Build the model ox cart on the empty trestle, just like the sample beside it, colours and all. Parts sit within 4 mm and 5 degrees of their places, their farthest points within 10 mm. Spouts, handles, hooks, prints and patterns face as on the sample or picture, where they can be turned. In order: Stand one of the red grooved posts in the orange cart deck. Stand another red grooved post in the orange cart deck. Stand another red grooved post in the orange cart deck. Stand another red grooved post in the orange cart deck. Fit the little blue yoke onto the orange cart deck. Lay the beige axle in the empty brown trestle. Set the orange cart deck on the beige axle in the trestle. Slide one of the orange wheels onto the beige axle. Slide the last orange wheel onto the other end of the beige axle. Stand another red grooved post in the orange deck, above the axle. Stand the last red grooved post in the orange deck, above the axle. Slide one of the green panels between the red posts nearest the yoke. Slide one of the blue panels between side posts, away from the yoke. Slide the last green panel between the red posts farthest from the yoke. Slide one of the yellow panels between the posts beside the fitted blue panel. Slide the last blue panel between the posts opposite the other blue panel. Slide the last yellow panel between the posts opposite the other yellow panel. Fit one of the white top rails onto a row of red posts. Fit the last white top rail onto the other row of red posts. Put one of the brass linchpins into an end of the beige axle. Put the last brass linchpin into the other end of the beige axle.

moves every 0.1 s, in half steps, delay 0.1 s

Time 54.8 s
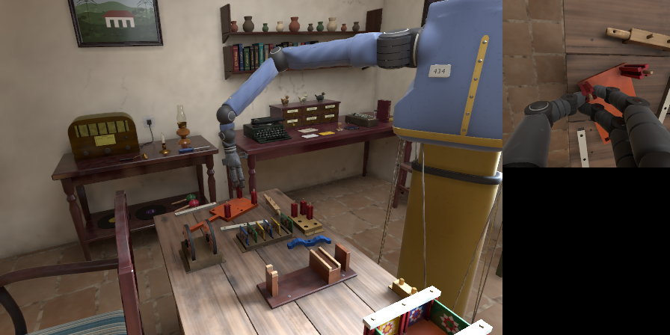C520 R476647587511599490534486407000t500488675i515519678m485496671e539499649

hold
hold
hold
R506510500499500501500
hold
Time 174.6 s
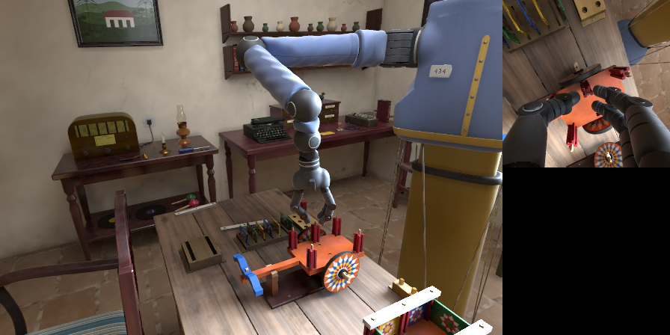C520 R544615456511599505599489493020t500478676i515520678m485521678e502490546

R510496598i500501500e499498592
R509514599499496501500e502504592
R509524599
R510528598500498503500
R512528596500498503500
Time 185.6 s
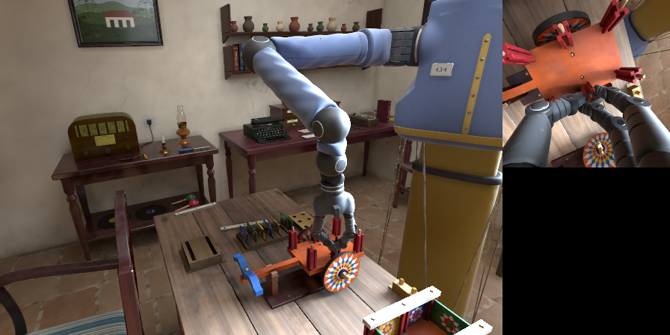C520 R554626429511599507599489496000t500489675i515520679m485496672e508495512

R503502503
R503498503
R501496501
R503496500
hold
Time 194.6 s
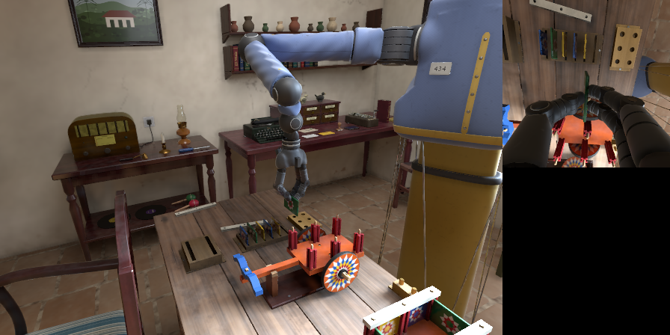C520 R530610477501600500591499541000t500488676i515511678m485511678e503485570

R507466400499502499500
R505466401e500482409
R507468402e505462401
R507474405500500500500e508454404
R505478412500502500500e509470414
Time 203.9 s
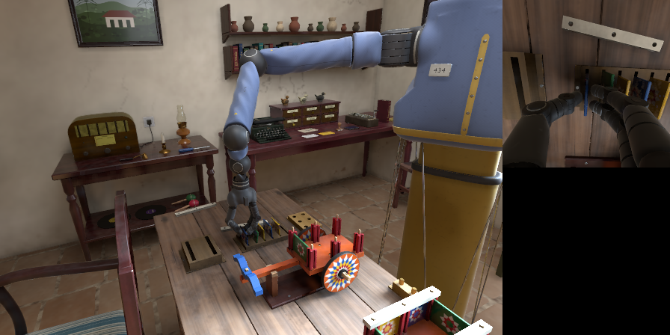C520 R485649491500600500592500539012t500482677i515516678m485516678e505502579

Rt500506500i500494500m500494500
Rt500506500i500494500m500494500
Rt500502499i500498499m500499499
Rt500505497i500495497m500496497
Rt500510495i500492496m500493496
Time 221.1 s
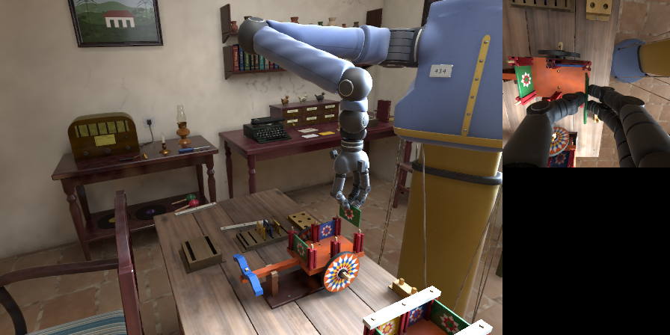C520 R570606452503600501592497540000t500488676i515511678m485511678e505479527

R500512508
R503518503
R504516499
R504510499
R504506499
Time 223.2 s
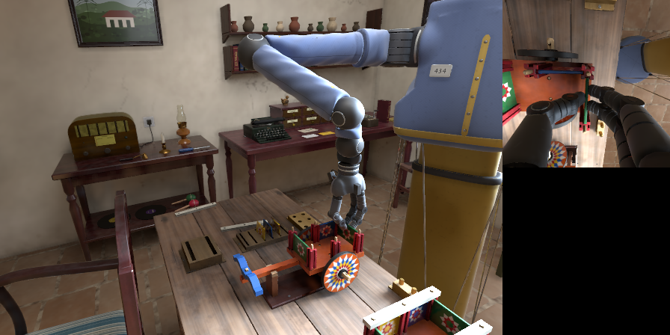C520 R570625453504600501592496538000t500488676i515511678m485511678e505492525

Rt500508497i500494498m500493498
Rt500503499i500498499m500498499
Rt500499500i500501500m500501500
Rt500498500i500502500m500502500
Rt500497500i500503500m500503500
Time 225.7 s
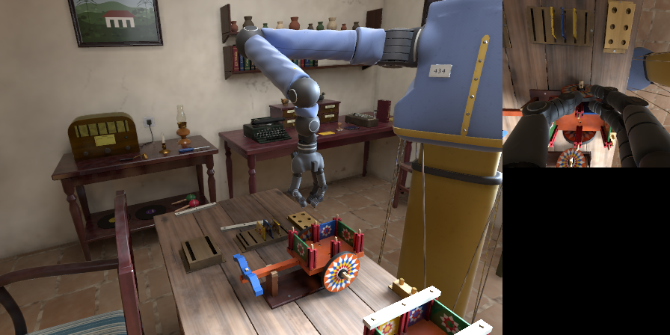C520 R540612473503600500592497538011t500483677i515516678m485516678e503482564

R414512558e512508582
R415526557500500503500e513514566
R422546553e510522555
R434560547500500503500
R445574538
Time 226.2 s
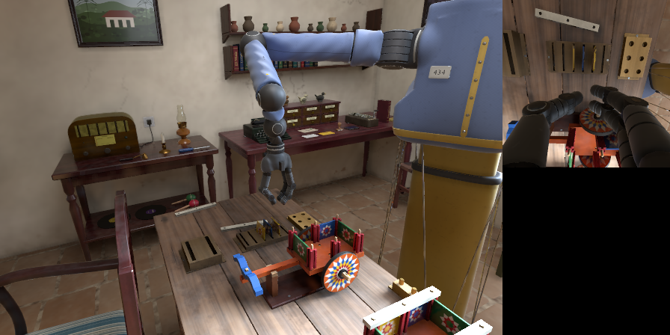C520 R516618489502600499592498538011t500483677i515516678m485516678e506485585

R458580531
R468574524500500503500e500550511
R476562519e504550513
R483546514
R490530510
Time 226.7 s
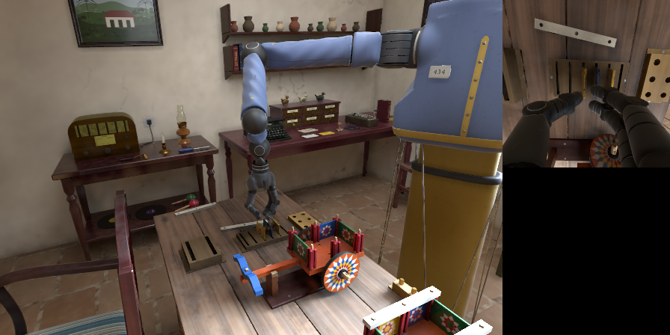C520 R503640497501600500592499538011t500483677i515516678m485516678e507498589

R496518504
R500508503
R500500500
hold
hold
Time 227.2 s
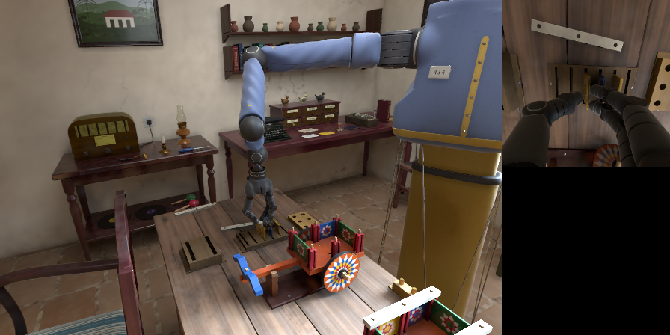C520 R501644498501600499592500538011t500483677i515516678m485516678e507499589

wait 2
R507504501
R510512501500500503500
R507520501
R503522500
R499518499
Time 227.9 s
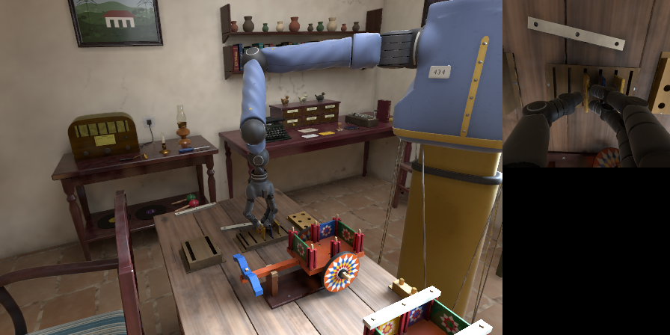C520 R502648499500600500592501538011t500483677i515516678m485516678e506501588

R497508497
R499502499
hold
Rm500501500
Rt500504500i500496500m500495500
Rt500505500i500495500
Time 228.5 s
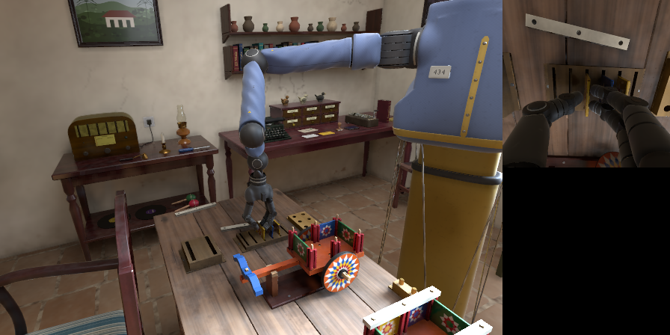C520 R501649498500600500592501538011t500483677i515516678m485516678e506502587

Rt500505500i500495500m500494500
Rt500505500i500495500m500494500
Rt500501499i500499499m500498499
Rt500505497i500496498m500496497
Rt500510495i500493497m500493496
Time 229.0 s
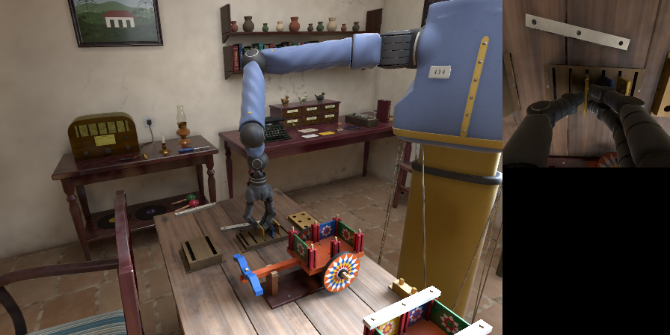C520 R501649498500600499592501538003t500486677i515512678m485511679e506502587

Rt500512495i500492497m500491496
hold
hold
R503486500i500492497
R504472499
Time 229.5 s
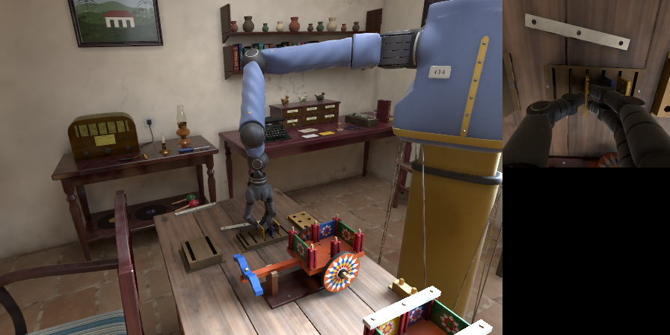C520 R501649498500600500592501539000t500488676i515511678m485511678e506502588

R506448494500496500500e501476510
R511430489500488500500e500466506
R520430474500476500500e499468493
R528444466501468499500
R529454459501464499500
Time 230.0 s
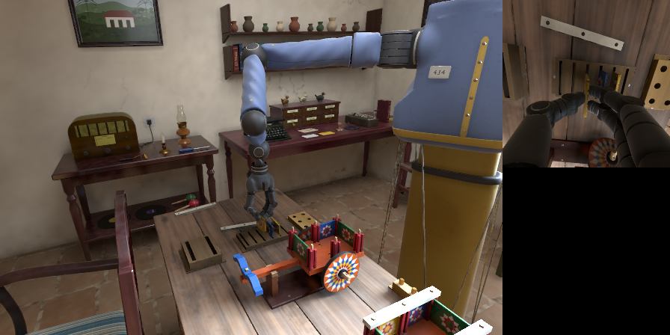C520 R504635495500600499587501550000t500488676i515511678m485511678e506494587

R534466460503462500500
R532466459501462499500
R532466459501462499500
R532468462501462499500
R534468460500462500500
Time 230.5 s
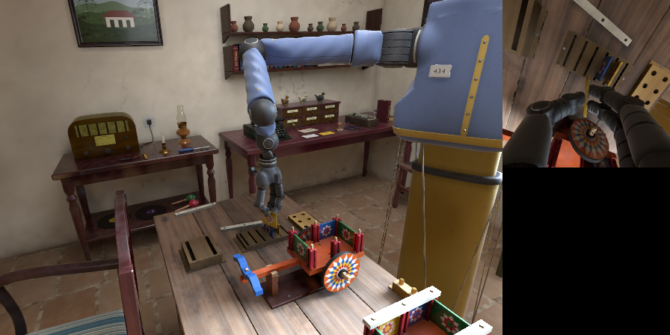C520 R512626484500600500564500577000t500488676i515511678m485511678e504490577

R532466462500462500500e496480459
R534466460501460499500e496478453
R532468462501462499500e497482455
R532466459500462500500e497482460
R531468460500462500500e498480456
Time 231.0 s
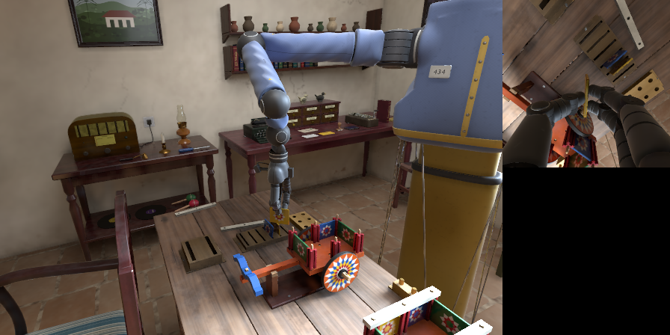C520 R520618473500600501533499594000t500488676i515511678m485511678e503484566

R532468462501462499500e498480456
R532468462503464500500
R534466460501462501500
R534468460500462500500
R532468462500464500500
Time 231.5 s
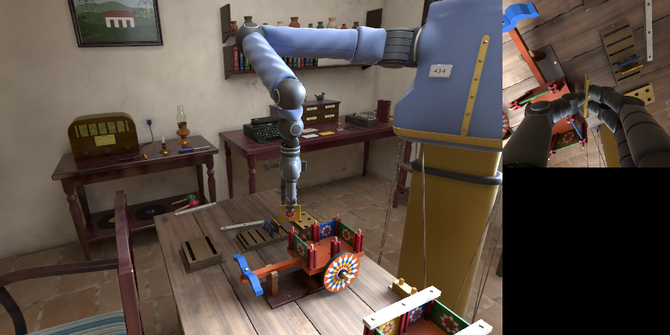C520 R528610463499600502498498600000t500488676i515511678m485511678e503478553

R530468462500464500500
R530474464501466499500
R527482470501472499500
R523490474501476501500e503490469
R517498483500482500500e504490476
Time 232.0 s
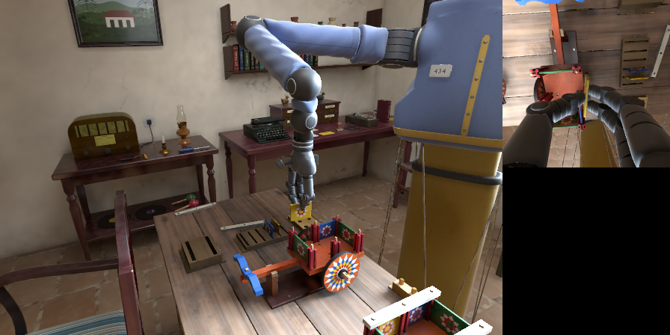C520 R534605454499600503470497595000t500488676i515511678m485511678e504475544

R513502487500488500500e501502484
R508504491500494500500e499510493
R506504497500496500500e499506499
hold
hold
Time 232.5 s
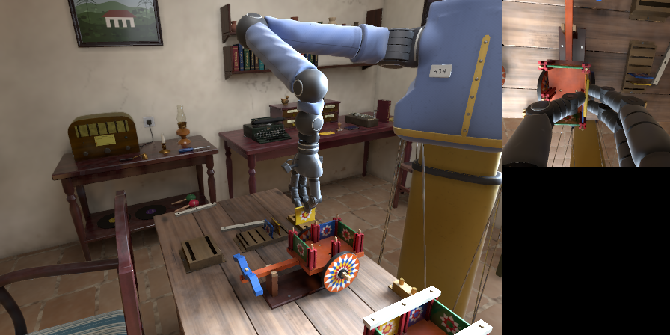C520 R536606451499600503460497592000t500488676i515511678m485511678e504474539

hold
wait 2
R501502499497502500500
R501506499493502499500
R501512499
R500516500496500499500
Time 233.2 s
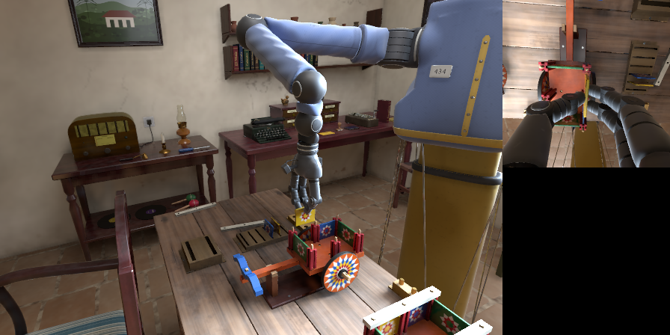C520 R536607451499600500461500592000t500488676i515511678m485511678e504476542

R503514500
R504510499
R504506499
R504504499
hold
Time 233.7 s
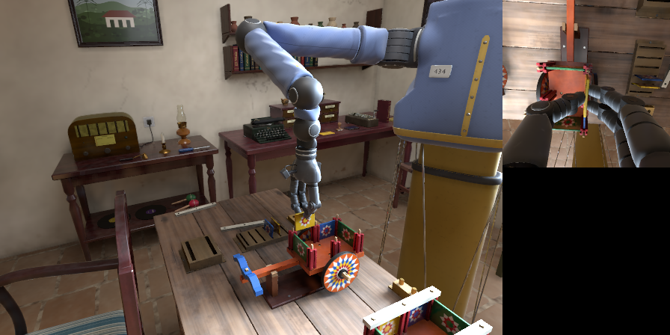C520 R536611450500600499461501592000t500488676i515511678m485511678e503478542

hold
hold
R504492501
R504486501
R503486500
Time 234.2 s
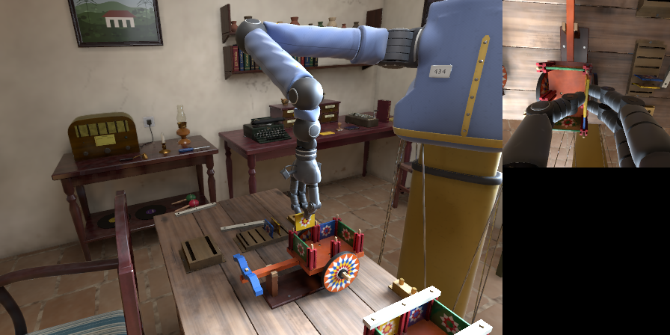C520 R536610451500600499461501592000t500488676i515511678m485511678e504477542

R503488500
Ri500491496m500492497
hold
hold
hold
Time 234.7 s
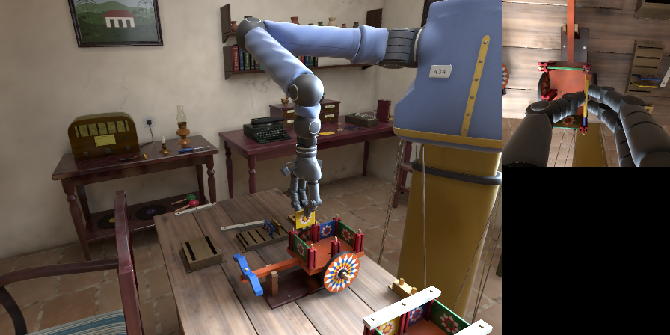C520 R536609451500600499461501592000t500488676i515511678m485511678e504477543

hold
R501498499501500501500
R500498497503500503500
R503500497504500501500
R504504499504500501500
R503506500
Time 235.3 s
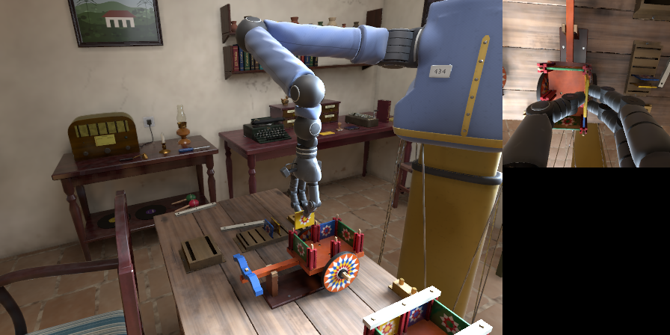C520 R536609450499600501461498592000t500488676i515511678m485511678e504477540

R503504500
R503504500
R504504501
hold
hold
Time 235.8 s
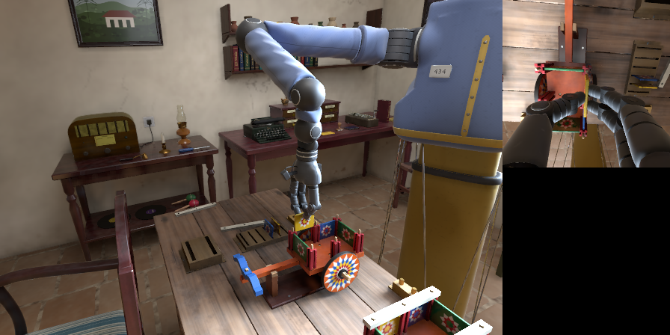C520 R536611450499600502461498592000t500488676i515511677m485511678e504478539

hold
R503506500
R503516500
R503526500
R503528500
R503530500e499518496
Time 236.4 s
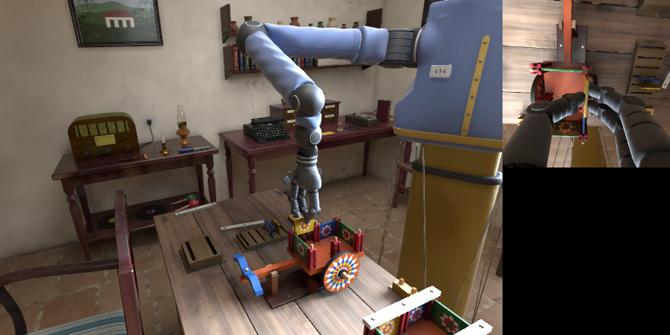C520 R536616450499600502461498592000t500488676i515511677m485511678e504480538

R504530501e499516496
R506530500
R504528499
R503522500
R503514500
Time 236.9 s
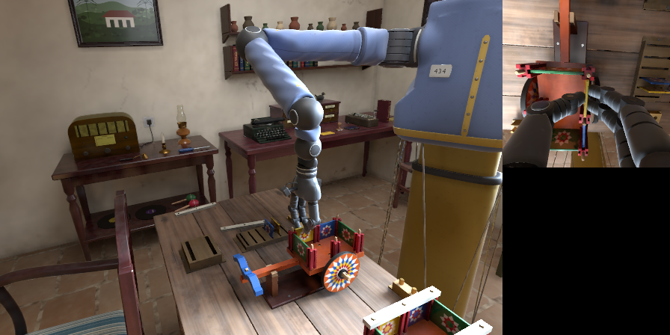C520 R536625450499600502461498592000t500488676i515511677m485511678e503485536

R504506501
Rt500508497i500494498m500494498
Rt500503499i500498499m500498499
Rt500499500i500501500m500501500
Rt500498500i500502500m500502500
Rt500497500i500503500m500503500
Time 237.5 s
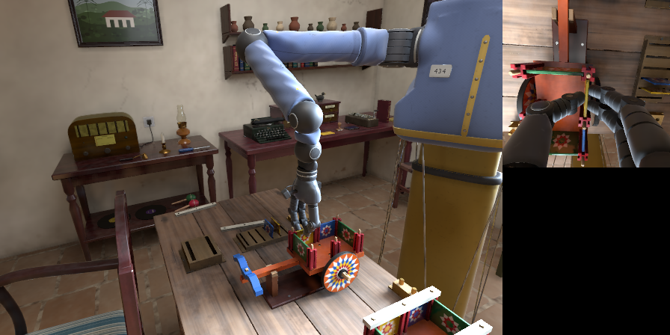C520 R536626450499600502461498592003t500487677i515512678m485512678e503486536

Rt500497500m500503500
hold
Ri500502500m500502500
Rt500499500
hold
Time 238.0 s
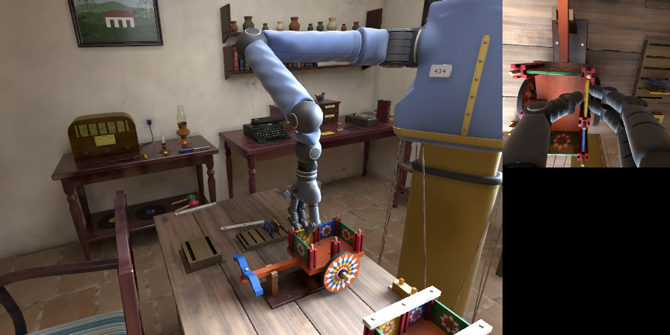C520 R536626450499600502461498592009t500483677i515515678m485515678e503486536

Rt500499500
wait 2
R503486500
R503474500
R499456507500506500500
R496450516500514500500
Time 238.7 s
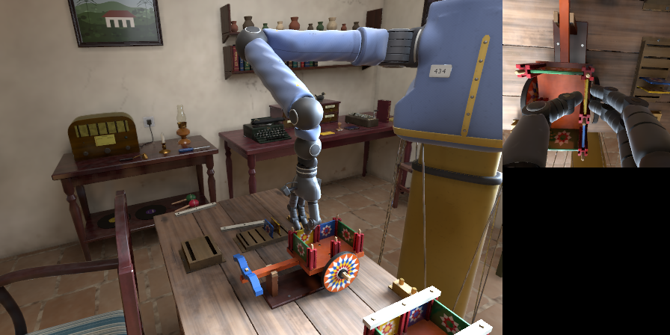C520 R536622450499600501461498592011t500482677i515516678m485516678e503485536

R490466527500524500500
R483490537500532500500e496500547
R480510543500536500500e496510550
R479516544500538500500
R480520543500538500500
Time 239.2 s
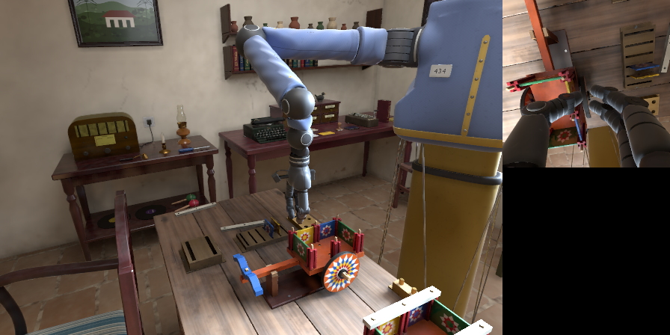C520 R531619460500600501490499600011t500482677i515516678m485516678e502484550

R480518543499538501500
R482520544499538501500
R483518543500538500500
R480520543500538500500
R480520543500538500500e503514545
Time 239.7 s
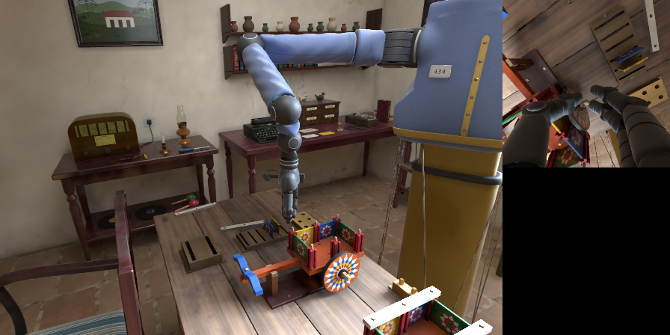C520 R525625472500600500526500597011t500482677i515516678m485516678e502489563

R482518541500536500500
R482518541499536501500
R480518543499538501500
R480518543500538500500
R480518543500538500500
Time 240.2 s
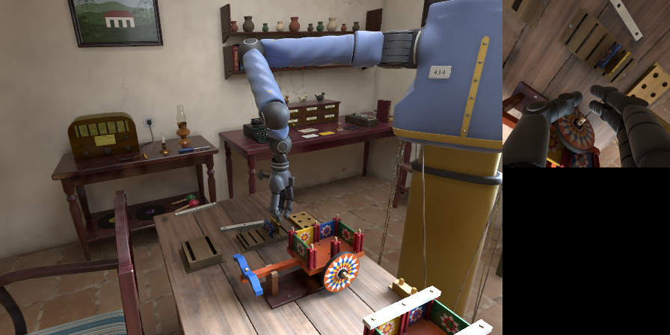C520 R519631483500600500557500582011t500482677i515516678m485516678e504493576

R480520543500538500500
R480520543499538501500e510514544
R482520541499538501500e510512541
R483518540500534500500e509510537
R483518537500532500500
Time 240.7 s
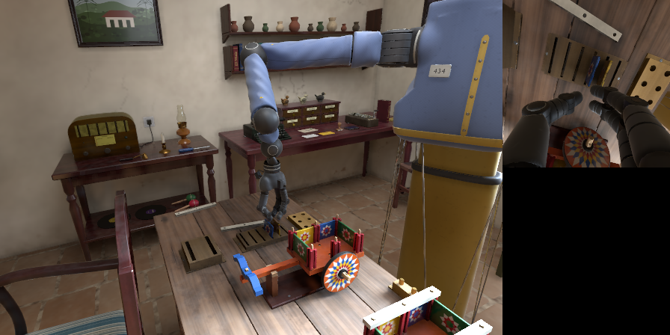C520 R513636493500600499580500560011t500482677i515516678m485516678e506496585

R486518531500528503500
R489518526500524503500
R494518520500518500500
R496516516500512500500
R499510507500506500500
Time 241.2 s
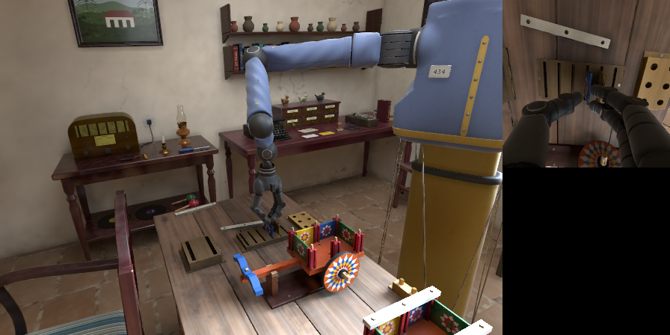C520 R509643501500600499592501540011t500482677i515516678m485516678e507499593

R503504503
R503500500
hold
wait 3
R508504503500502500500
R511512506
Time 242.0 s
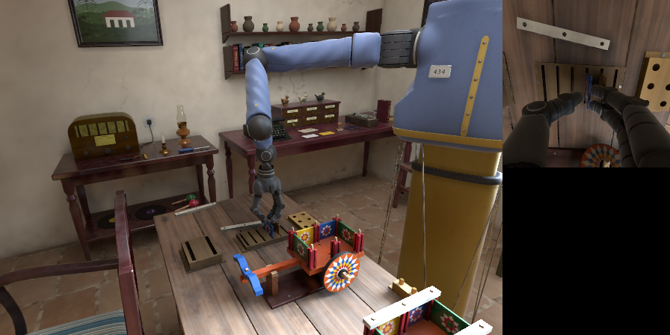C520 R509644501500600499592500539011t500482677i515516678m485516678e508500593

R507518504
R500520500
R497518497
R497510497
R499502499
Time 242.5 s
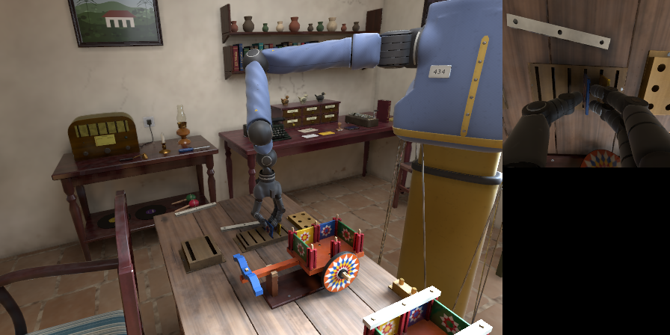C520 R510649502500600499592500538011t500482677i515516678m485516678e507502591

hold
hold
R503498500t500504500i500497500m500496500
Rt500505500i500496500m500495500
Rt500505500i500496500m500495500
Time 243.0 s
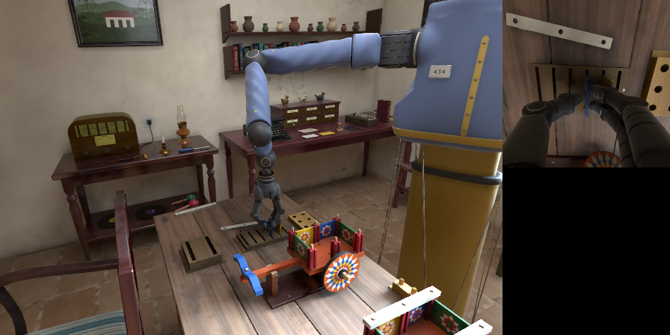C520 R509649502500600499592500538010t500483677i515515678m485515678e507502591

Rt500505500i500496500m500494500
Rt500500499i500495500m500499500
Rt500503498i500498499m500497498
Rt500508497i500496498m500494497
Rt500513495i500494497m500491496
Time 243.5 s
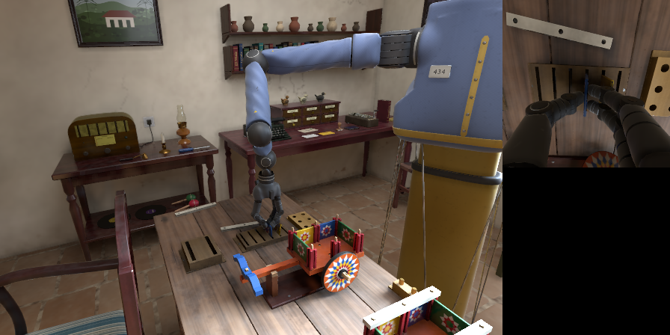C520 R509650502500600499592500538003t500486677i515511678m485511679e507502591

Ri500493497
Ri500492496m500491496
hold
Ri500492497
hold
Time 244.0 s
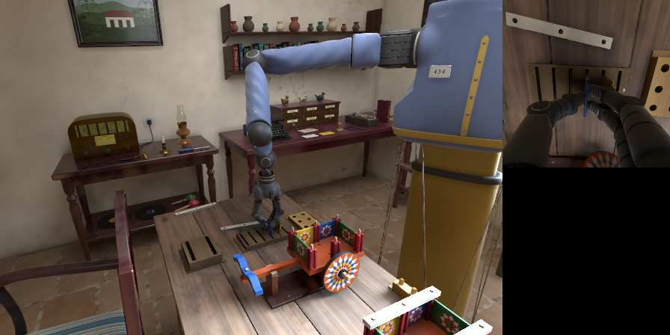C520 R509650502500600499592500538000t500488676i515511677m485511678e507502591

R503494500
R503486500
R503472500
R503450500e503478511
R504428501e504466518
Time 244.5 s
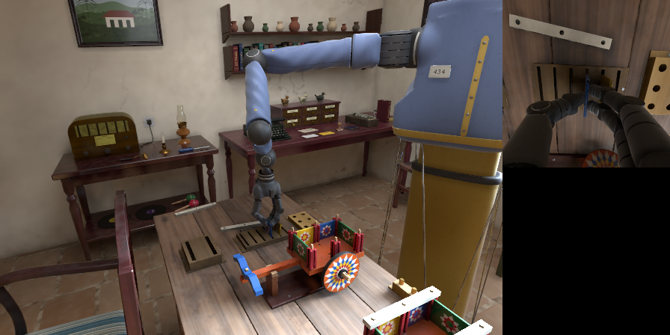C520 R509647502500600499592500538000t500488676i515511678m485511678e507501592

R506406497501498501500
R508396494501496501500
R515396484500490500500
R525402472501480499500
R537424457501472499500e491468463
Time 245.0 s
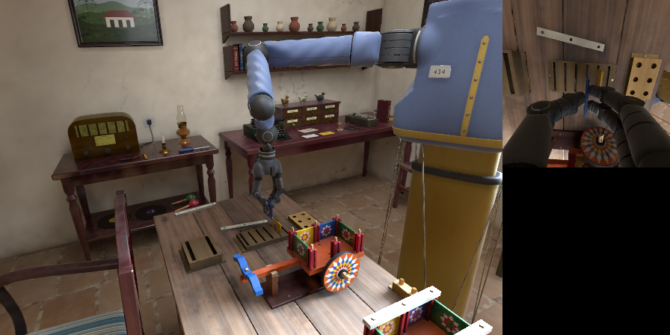C520 R511624500499600498591501542000t500488676i515511678m485511678e509492598

R548450446503466500500
R552470442503462500500
R551480443501460499500
R551482446501462499500
R553482446501462499500e488486429
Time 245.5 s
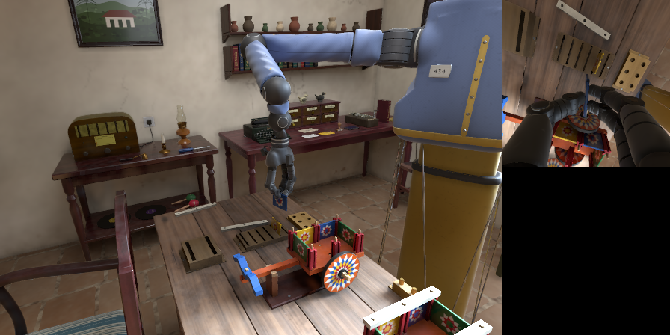C520 R522611487500600500574500568000t500488676i515511678m485511678e506486585

R553482446501462499500e490484428
R551482443501462499500e491486429
R551482443501462499500e493488431
R551484446500462500500e495490436
R551482446499462499500e500490435
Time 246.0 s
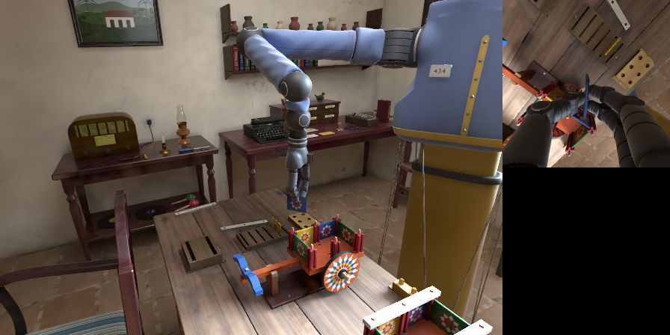C520 R536607471500600501542499591000t500488676i515511678m485511678e503481561

R552482447501462499500
R551482446501464499500
R551482443500462500500
R552482445500462500500
R552482445500462500500e508484429
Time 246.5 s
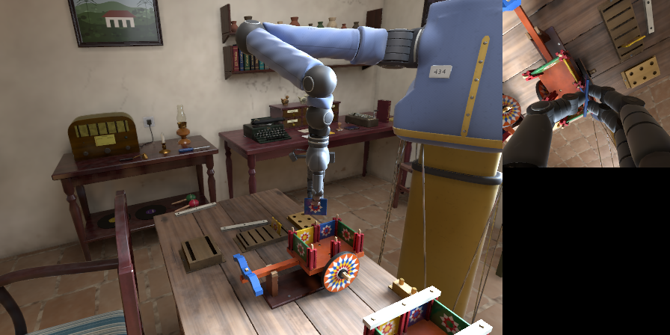C520 R549603456500600502508498600000t500488676i515511678m485511678e504477540

R551482446500462500500e512482428
R549482447500464500500
R548486449500466500500
R545492452500468500500
R539506460500472500500
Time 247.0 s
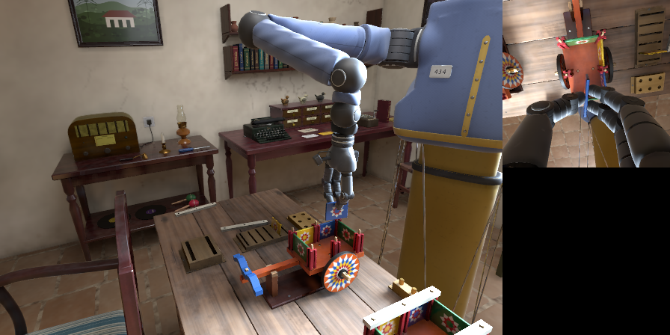C520 R561599442499600502474497597000t500488676i515511678m485511678e508473520

R532518467500476500500
R520524480500486500500
R511526491500494500500e504514482
R504518499e499510499
R503508500
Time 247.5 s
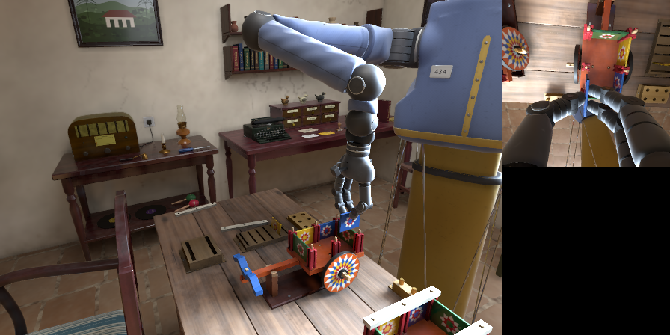C520 R567605436498600503460497592000t500488676i515511678m485511678e510476511

hold
hold
hold
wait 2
R500504500500498500500
R497510497500496500500
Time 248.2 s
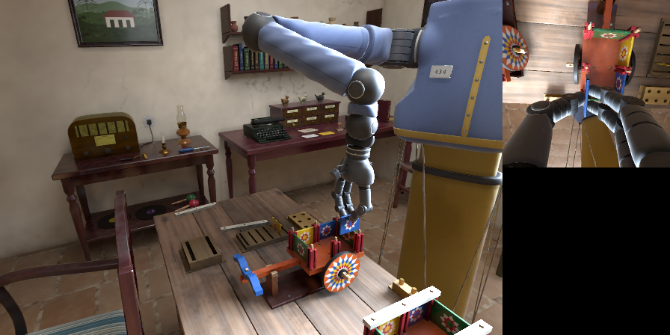C520 R567606435498600503460497592000t500488676i515511678m485511678e510477511

R500514497
R503514500
R504512501
R503508500
R503506500i500491496m500492497
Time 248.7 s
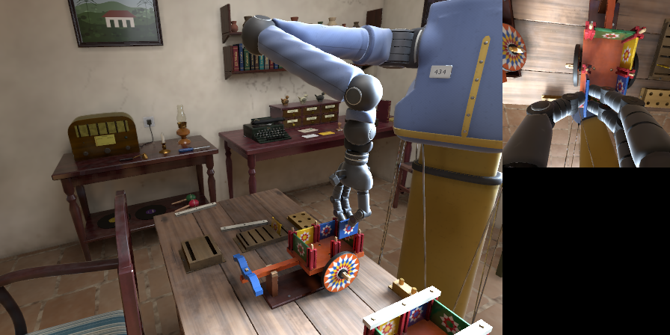C520 R566610435498600503459497591000t500488676i515511678m485511678e510480511

R503504500
hold
hold
hold
R503506500
R503518500
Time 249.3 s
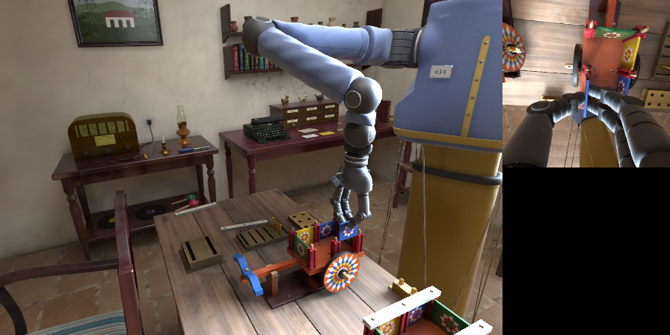C520 R566611435498600503459497591000t500488676i515511678m485511678e510481511

R503526500
R504528499
R506530500
R504530501
R504530501
